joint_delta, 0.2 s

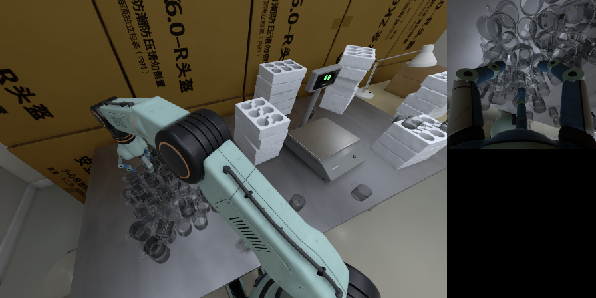R joints -31 45 56 -5 72 118, 541 325 976, 0 -1 -100, 8 -100 1, 62, tips 0 -39 146, 34 20 147, -34 20 146. Torso joints 257. Base. Head -22 47. Camera 47 180 1505, 63 -26 -73, -38 -93 0

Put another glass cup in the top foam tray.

R500500502500497500499t500500500i500500500m500501500 B500500500
